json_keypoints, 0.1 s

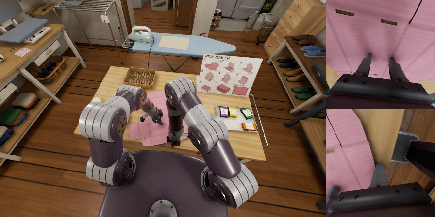R 281 -22 12, -2 1 -100, -94 -33 1, 0. L 437 81 19, 12 -33 -94, 94 34 0, 50. Base. Camera 9 7 849, 54 7 -84, 13 -99 0
{"right": {"points": [283.1, -22.7, 132.3, 290.3, -18.5, 12.2, 271.4, -25.1, 12.5]}, "left": {"points": [422.3, 121.3, 131.0, 469.5, 93.2, 18.7, 403.9, 69.5, 18.7]}, "base": [0.0, 0.0, 0.000]}

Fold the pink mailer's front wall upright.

{"right": {"points": [290.1, -19.7, 131.9, 297.4, -15.6, 11.8, 278.2, -22.4, 12.1]}, "left": {"points": [420.4, 122.5, 121.9, 466.8, 95.1, 9.1, 400.9, 71.5, 9.5]}, "base": [0.0, 0.2, 0.000]}
